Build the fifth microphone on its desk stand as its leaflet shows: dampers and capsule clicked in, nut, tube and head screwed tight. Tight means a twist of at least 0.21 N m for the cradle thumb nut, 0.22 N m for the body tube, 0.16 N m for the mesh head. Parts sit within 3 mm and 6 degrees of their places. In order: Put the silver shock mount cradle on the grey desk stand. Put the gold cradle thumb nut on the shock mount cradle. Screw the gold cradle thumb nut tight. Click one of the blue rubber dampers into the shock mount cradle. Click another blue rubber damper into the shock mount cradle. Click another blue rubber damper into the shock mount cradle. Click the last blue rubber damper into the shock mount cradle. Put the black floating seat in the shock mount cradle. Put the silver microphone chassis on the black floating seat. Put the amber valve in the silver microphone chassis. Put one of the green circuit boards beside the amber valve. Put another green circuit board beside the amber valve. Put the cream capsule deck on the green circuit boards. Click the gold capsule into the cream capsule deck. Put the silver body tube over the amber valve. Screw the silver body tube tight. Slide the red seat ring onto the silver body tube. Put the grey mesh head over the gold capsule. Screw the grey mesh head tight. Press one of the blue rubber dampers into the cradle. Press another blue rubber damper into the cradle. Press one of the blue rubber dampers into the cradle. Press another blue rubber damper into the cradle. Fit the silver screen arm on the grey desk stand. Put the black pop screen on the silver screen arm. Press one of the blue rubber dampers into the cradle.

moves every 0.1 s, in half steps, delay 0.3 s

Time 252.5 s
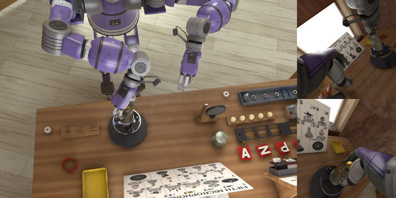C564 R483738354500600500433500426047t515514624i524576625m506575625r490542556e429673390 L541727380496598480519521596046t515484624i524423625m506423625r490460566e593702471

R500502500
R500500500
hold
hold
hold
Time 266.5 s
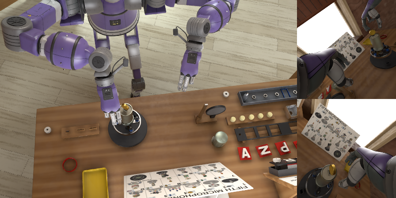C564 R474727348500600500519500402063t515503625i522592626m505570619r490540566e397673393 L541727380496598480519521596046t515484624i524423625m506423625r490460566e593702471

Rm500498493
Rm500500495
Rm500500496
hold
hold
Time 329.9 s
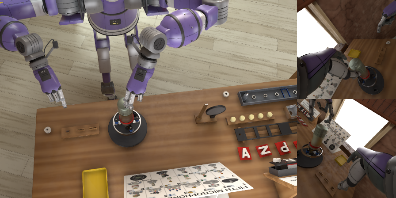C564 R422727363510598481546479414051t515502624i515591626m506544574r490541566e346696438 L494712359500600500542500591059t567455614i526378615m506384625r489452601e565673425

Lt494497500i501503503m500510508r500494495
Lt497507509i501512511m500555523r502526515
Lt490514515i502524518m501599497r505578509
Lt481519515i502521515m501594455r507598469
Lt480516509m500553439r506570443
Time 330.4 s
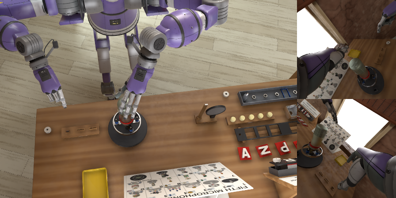C564 R422727363510598481546479414051t515502624i515591626m506544574r490541566e346696438 L494712359500600500542500591028t559399577i527360600m504352607r483362604e565673425

Li500508504r503523448
Lt493503499i500507503
Lt498503501m500499496r500499493
Rt501500500
Rt516507501i501509498m500500507r500499502 Lt500502501
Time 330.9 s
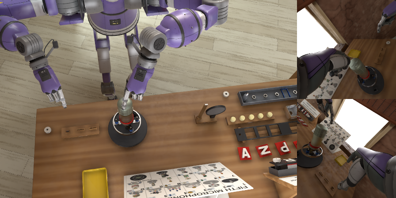C564 R422727363510598481546479414051t515502624i515591626m506544574r490541566e346696438 L494712359500600500542500591000t535419594i529385619m505460568r490464566e565673425

Rt544533495i504522494m498510532r500499516
Rt555559478i508541481m497553551r497525548
Rt537576460i509537479m498597528r493577546
Rt500572455i508528478m500597494r493598517
Rt485546469m502558476r496575487
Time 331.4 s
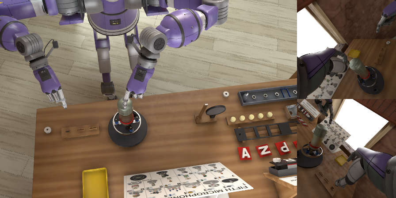C564 R422727363510598481546479414047t534511626i516601624m506544585r490539570e346696438 L494712359500600500542500591000t533422595i529390621m505459564r490463559e565673425

Rt483522485i502505495m501511492
Rt491504500i501497504m500494505r500509492
Rt494494510i502490511m500450521r501478513
Rt490485516i502477518m501406498r505423512
Rt482480515i502475517m501406457r507400474
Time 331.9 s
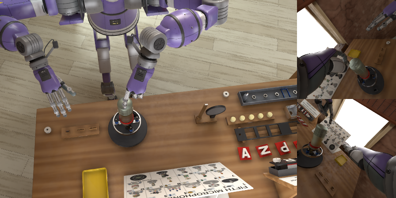C564 R422727363510598481546479414030t561601575i527642598m504650606r483638604e346696438 L494712359500600500542500591000t533422594i529390621m505459564r490463559e565673425

Rt479483509i501481511m500444442r505428441
Ri500489506
Rt494497500
Rt500498501m500500493r500501494
R504502500t500498501m500501495 L503504501
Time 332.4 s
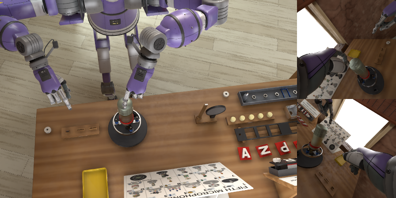C564 R422727363510598481546479414000t536581594i529614619m505540575r490536572e346696438 L494712359500600500542500591000t533422594i529390621m505459564r490463559e565673425

R526512502504500503500t500498501 L516520500502498499500
R552524503507500505500 L531542499504494500500e517510511
R585536501515500507500 L548570501506488499500e527522515
R606546502521500509500 L553590510506482499500
R619554501526500513500e593446374 L538604527510480497500
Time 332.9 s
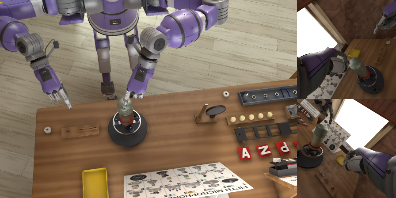C564 R423728363510598482546480414000t533578594i529610622m505540564r490538559e347695436 L495714359501600500541499591000t533422594i529390621m505459564r490463559e566674425

R617556502526500513500e609454382 L511602542510478497500
R609562504523498513500 L488602550507480496500
R593564504518498508500 L479592545505484497500
R561560503512500505500 L484576529
R525548500 L492552511503496501500
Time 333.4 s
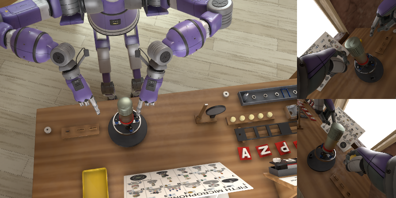C564 R449740364500600501547501412000t533578595i529610622m505540564r490538559e365683409 L504736364501600508527492596000t533422594i529390621m505459564r490463559e572681428

R503530501500500500500 L497528504
L498508501500500500500
hold
hold
hold
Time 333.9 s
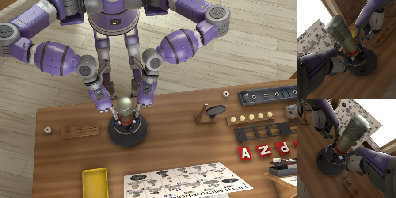C564 R462754365495599510547511413000t533578595i529610622m505540564r490538559e380686397 L501753370501599511519489598000t533422594i529390621m505459564r490463559e571688425

R500502500 L502502499
hold
R503504501
R502504499i500501499
R500504500 L500502500
Ri500500499
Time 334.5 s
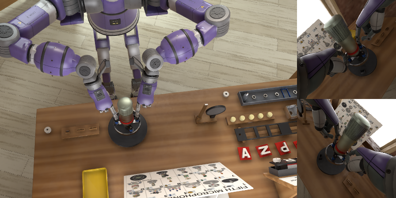C564 R462754365495599510548511413000t533578595i529610622m505540564r490538559e380686397 L501753370502599511520489597000t533422594i529390621m505459564r490463559e571688425

Ri500499500 L500502500
R500504500 L500502500
Ri500498501
R500502500
hold
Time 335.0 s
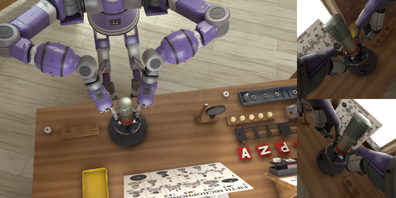C564 R462755365496599509548510413000t533578595i529611621m505540564r490538559e380686397 L501754370502599511520489597000t533422594i529390621m505459564r490463559e571688425

hold
R500476500 L500476496
R502452504 L501452486
R510448522500494500500 L507452451
R517468539501486502500i500501500 L510468417500506500500e474490478
R515498533501462502500 L509486420500528500500e480504479
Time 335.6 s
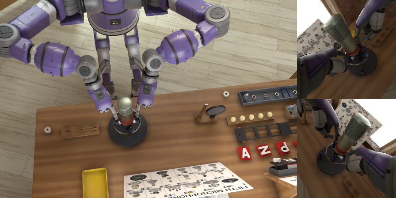C564 R462753365496599510548511413000t533578595i529609621m505540564r490538559e380686397 L501752370502599511520489597000t533422594i529390621m505459564r490463559e571688425

R510522518501444502500 L506496444500554500500e493514488
R503538510500454500500 L505502463500570500500e499524494
R500540504500476500500 L503504471497572499500e494528489
R500526500 L504506473497572499500e485532481
L504508475498574501500e478534476
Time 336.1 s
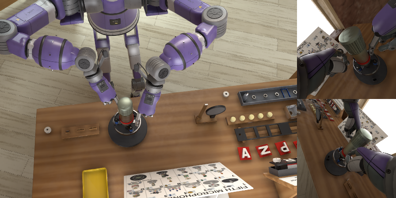C564 R465748372492599508567511427000t533578595i529610621m505540564r490538559e379683398 L503745355504599511538489592000t533422594i529390621m505459564r490463559e567687422

R500502500 L503514476500574500500
L503520476497568499500
L500532484497546499500
L501536493500522500500
L502526499
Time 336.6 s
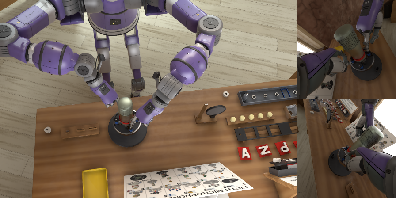C564 R465753372492599507574511434000t533578595i529610621m505540564r490538559e378687398 L504747348509599506585489551000t533422594i529390621m505459564r490463559e563695416

hold
hold
L500500500
hold
R499502498 L500502500
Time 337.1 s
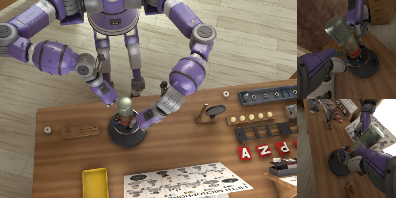C564 R465753372492599507574511434000t533578595i529610621m505540564r490538559e378687398 L505753346510599504594489531000t533422594i529390621m505459564r490463559e558700413

hold
R500504500
hold
R500502500 L500502500
R500502500
hold
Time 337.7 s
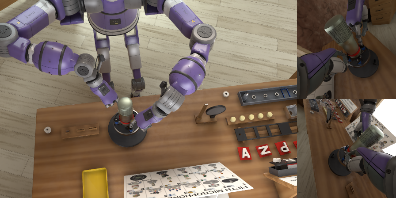C564 R465754372492599507574511434000t533578595i529610621m505540564r490538559e378687398 L505753346510599503594489531000t533422594i529390621m505459564r490463559e558701413

R500502500
R500502500
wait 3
R500478500500506500500 L501478502500496500500
R499456498500516500500 L500458504500486500500
R497450495500538500500 L498456513498464501500
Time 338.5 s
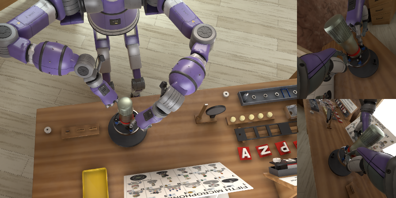C564 R465754372492599507574511434000t533578595i529610621m505540564r490538559e378687398 L505754346510599503594489531000t533422594i529390621m505459564r490463559e558701413

R493464488500556500500 L496474523500442500500
R487494473500544500500e510488497 L498486526500430500500e536460533
R482520462500522500500 L498492526500426500500e530458529
R485540472500506500500 L496494527500428500500e519460522
R492546489 L495496528500428500500e510468515
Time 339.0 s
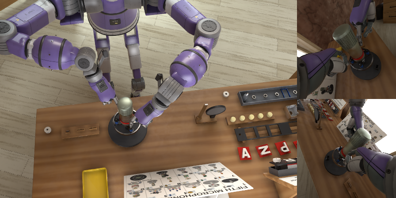C564 R464746371494599509556511418000t533578595i529610621m505540564r490538559e379683398 L504746348509599505584489553000t533422594i529390621m505459564r490463559e563696417

R499530498 L496496534498430501500e503470510
L494504547501438502500e502476508
L491516571501460502500e513488516
L489526581
L492538561500496500500
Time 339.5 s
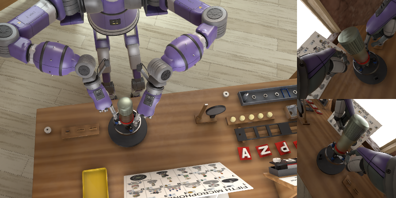C564 R462754366495599510548511413000t533578595i529610621m505540564r490538559e380686397 L503745357504599509531490594000t533422594i529390621m505459564r490463559e568685423

L496540527
L498528505
hold
L500502500
hold
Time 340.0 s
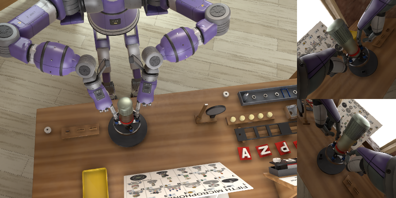C564 R462754366495599510548511413000t533578595i529610621m505540564r490538559e379686397 L501752370502600509519491598000t533422594i529390621m505459564r490463559e571687425

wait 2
R502502499
R503504501 L502502499
R503506501 L502504499
R500506500
hold
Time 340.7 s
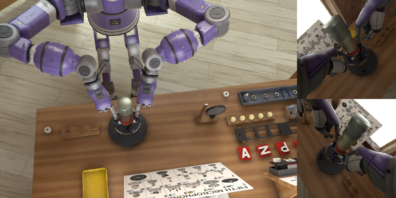C564 R462754365495599510548511413000t533578595i529610621m505540564r490538559e380686397 L501753370502599510520490598000t533422594i529390621m505459564r490463559e571688425

L500502500
L500504500
R500506500
hold
hold
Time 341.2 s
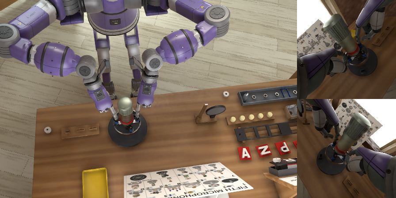C564 R462755365495599509548510413000t533578595i529610621m505540564r490538559e380687397 L501754370502600510520490598000t533422594i529390621m505459564r490463559e571688425

R501478502 L500476496
R501454506 L501454486
R507448521501496502500 L506450449
R514468538501486502500 L510468417502506499500
R514496534501462502500 L510484422502528499500
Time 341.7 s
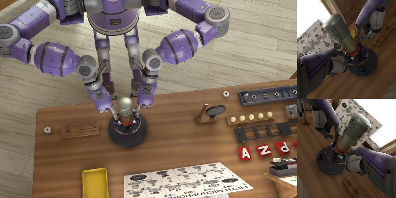C564 R462754366495599509548510413000t533578595i529610621m505540564r490538559e379686397 L501753370502599510520490598000t533422594i529390621m505459564r490463559e571688425

R510522518503444501500e487512505 L505496447500554500500e494512489
R504538507502454499500e490518503 L504502466499568503500e498520496
R502540504500476500500 L503502471498572501500e495524491
R501528502 L504504473500574500500
R500510500 L504508473500572500500
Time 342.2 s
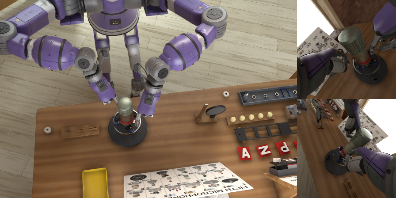C564 R464748372492599508567512427000t533578595i529610621m505540564r490538559e378684399 L503745355505599510538489592000t533422594i529390621m505459564r490463559e567687421

L504514475500572500500
L504520477500568500500
L501530486499546498500
L501536493499522498500
L501528497
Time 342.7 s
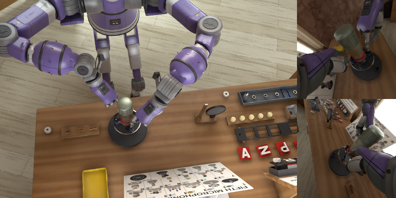C564 R465754372491599508574512434000t533578595i529610621m505540564r490538559e378687398 L504747348509599506585489551000t533422594i529390621m505459564r490463559e562695416

hold
hold
hold
R500502500
R501502497 L501502502
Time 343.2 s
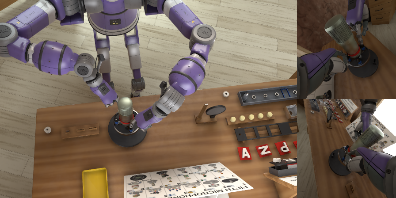C564 R464754372491599508574512434000t533578595i529610621m505540564r490538559e378687398 L505753346511599504594489531000t533422594i529390621m505459564r490463559e558701413

R501504497 L499502503
hold
R500504500 L500502500
hold
L500502500
R500504500 L500502500
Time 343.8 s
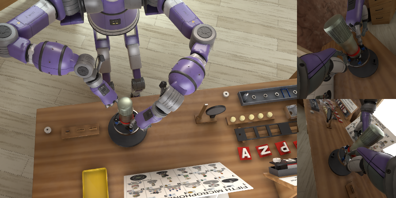C564 R465754372491599508574511434000t533578595i529610621m505540564r490538559e378687398 L504753346511599504594488531000t533422594i529390621m505459564r490463559e558701413

hold
hold
hold
hold
R498480501501506502500 L500478500500496500500
R497458499503516501500 L499458503500486500500
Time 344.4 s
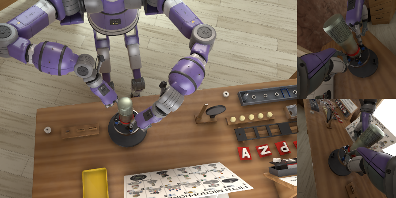C564 R465754372492599507574511434000t533578595i529610621m505540564r490538559e378687398 L505754346511599504594489531000t533422594i529390621m505459564r490463559e558701413

R497450495500540500500 L498456513498464501500
R496464489500558500500e516472496 L498474522500442500500
R490492474500546500500e513484495 L498484526498430501500
R483520461500520500500 L498490526499428503500
R485542469500506500500 L496496525499426503500e519460522
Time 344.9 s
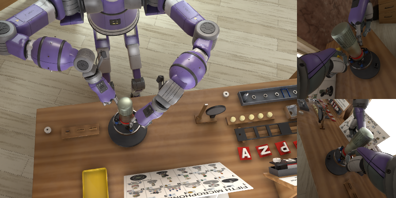C564 R464746371494599509555511418000t533578595i529610621m505540564r490538559e379683398 L504747348510599506584489553000t533422594i529390621m505459564r490463559e563696417

R494546489 L495498528501428502500
R500530500 L495498537500430500500
L496500548500436500500
L492512568500460500500
L489526581
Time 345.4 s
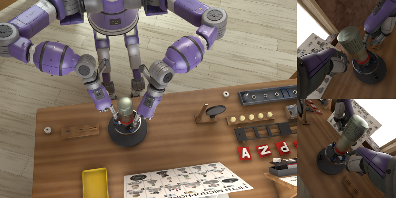C564 R462754366495599510547512413000t533578595i529610621m505540564r490538559e380686397 L503745355504599509542490590000t533422594i529390621m505459564r490463559e568688421

L493538558e517510514
L498540526e505512502
L497528504
L497512499
hold
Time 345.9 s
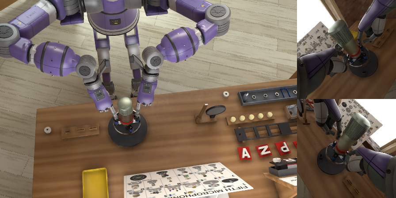C564 R462754366495599510547511413000t533578595i529610621m505540564r490538559e380686397 L502751370502600509520490598000t533422594i529390621m505459564r490463559e571687425

hold
R500502500
L500502500
R502504499 L501502502
L501502502
R500504500 L502502499
L500504500
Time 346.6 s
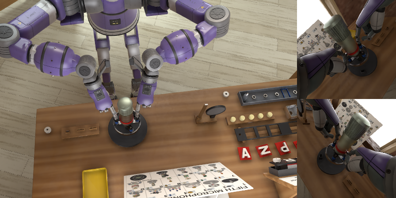C564 R462754366495599510547511413000t533578595i529610621m505540564r490538559e380687397 L501754370502599510520490597000t533422594i529390621m505459564r490463559e571689425

R499504498 L500504500
hold
R500504500
L500502500
hold
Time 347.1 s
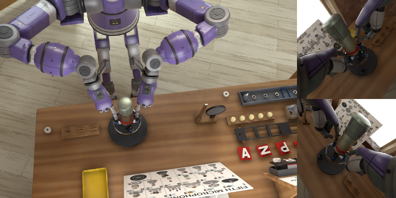C564 R462754365495599510548511413000t533578595i529610621m505540564r490538559e380687397 L501754370502599510520490597000t533422594i529390621m505459564r490463559e571689425

hold
R500478500 L501478497
R502454504 L502454487i499501501
R509448520500494500500 L506450449
R516468537500486500500 L510466417500504500500e474488478
R514498534501464502500 L509484420500528500500e479500482
R511522519501444502500 L506494444500554500500i501499499e494512489
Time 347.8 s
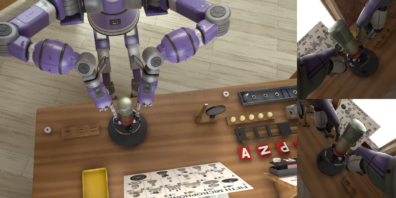C564 R462749366495599510548511413000t533578595i529610621m505540564r490538559e379685398 L502748368502599510520490597000t533422594i529390622m505459564r490463559e571687425

R502538508501454502500 L504504466500566500500e499524494
R501538502500474500500 L503502471498572501500e494528489
R500528500 L502504474498572501500e485530481
R500512500 L504506473500574500500
L504514473500572500500
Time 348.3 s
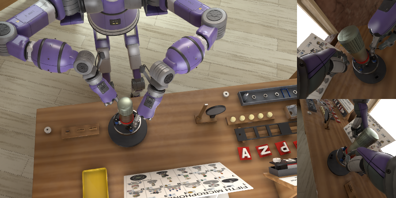C564 R464752372491599508574512434000t533578595i529610621m505540564r490538559e378687398 L504746352506599509559489580000t533422594i529390621m505459564r490463559e567690421

L503520476500568500500
L502532483500548500500
L501536493498522501500
L502526499
L503510501499500498500
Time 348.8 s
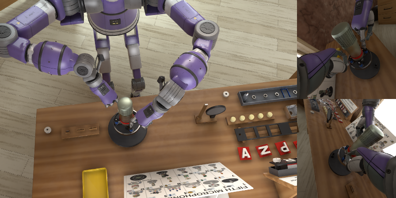C564 R464754372491599508574511434000t533578595i529610621m505540564r490538559e378688398 L504750346509599505593490534000t533422594i529390621m505459564r490463559e559699413

hold
hold
hold
R501502502 L499500498
R501504502 L499502498
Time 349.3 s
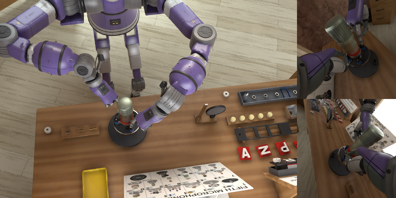C564 R464754372491599508574511434000t533578595i529610621m505540564r490538559e378688398 L505753346510599504594489532000t533422594i529390621m505459564r490463559e559701413

hold
L500502500
R500504500 L500502500
hold
L500502500
L500502500
